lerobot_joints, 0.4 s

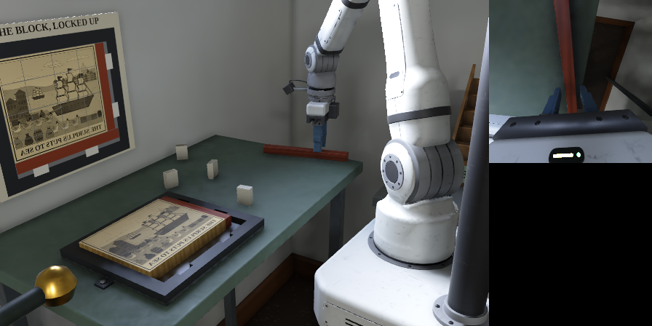R joints 34 15 123 0 43 -52, 403 -232 36, 0 1 -100, 30 -96 -1, 36. Torso joints 359. Base. Camera -201 803 461, 60 -71 -37, -78 -63 -4
{"j1.pos": 34.3, "j2.pos": 14.6, "j3.pos": 122.9, "j4.pos": 0.3, "j5.pos": 42.8, "j6.pos": -51.7, "grip.pos": 33, "t1.pos": 359.2, "forward.pos": 0.0, "left.pos": 0.0, "turn_left.pos": 0.0}

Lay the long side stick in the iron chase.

{"j1.pos": 34.2, "j2.pos": 15.3, "j3.pos": 123.4, "j4.pos": 0.3, "j5.pos": 41.5, "j6.pos": -51.7, "grip.pos": 33, "t1.pos": 359.2, "forward.pos": -0.1, "left.pos": 0.0, "turn_left.pos": 0.0}
